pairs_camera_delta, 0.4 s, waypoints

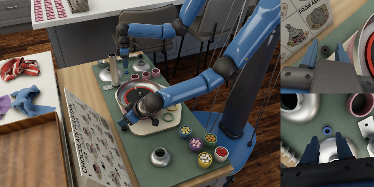R -87 -177 1390, 3 76 65, 1 65 -76, 38. L -74 117 1030, -56 37 74, 49 -58 65, 41. Base. Camera 835, -3 -76 -64

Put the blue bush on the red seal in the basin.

R: position x=+2 y=+37 z=+31 rotation rx=-0.2 ry=-0.2 rz=+0.2 | L: position x=+0 y=+0 z=+0 | base forward=+0 left=+0 turn_left=+0.0
